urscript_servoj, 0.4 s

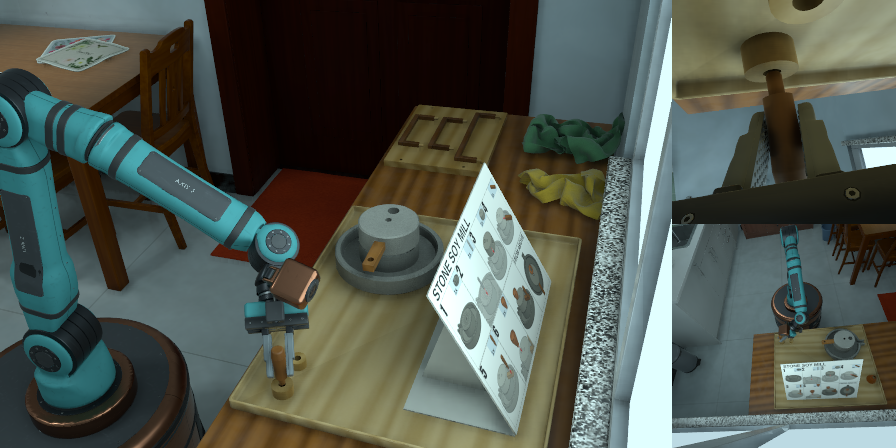R joints -9 3 119 -66 57 109, 709 -74 846, 39 -71 -58, 88 48 0, 23. Camera 1247 -832 1759, -39 73 -56, 90 43 -7
servoj([-0.1520, 0.0524, 2.0785, -1.1480, 0.9956, 1.8962])
rq_move(201)

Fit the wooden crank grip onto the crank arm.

servoj([-0.2144, 0.0141, 2.0093, -1.0948, 1.0385, 1.7827])
rq_move(255)
